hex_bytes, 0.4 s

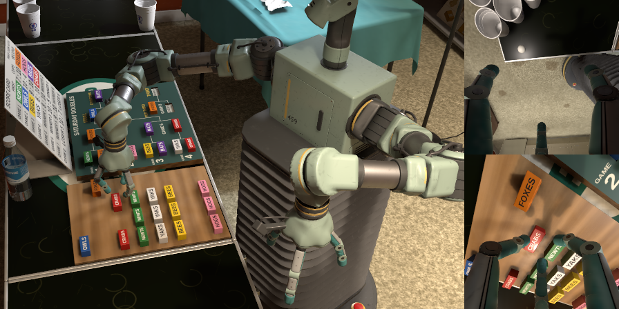R -266 1164 1270, 0 100 0, 97 1 26, 45, tips 0 -30 147, 27 15 146, -26 15 146. L 173 885 764, 0 100 0, -65 0 76, 142, tips 0 82 147, 71 -41 147, -71 -41 147. Base. Camera 1928, 3 63 78, 100 -5 0

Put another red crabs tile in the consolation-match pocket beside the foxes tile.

7B27EA85B7EE80B801AF28008008008008008008008008007FC8007FE800800800000800800800800800800800800800800800800
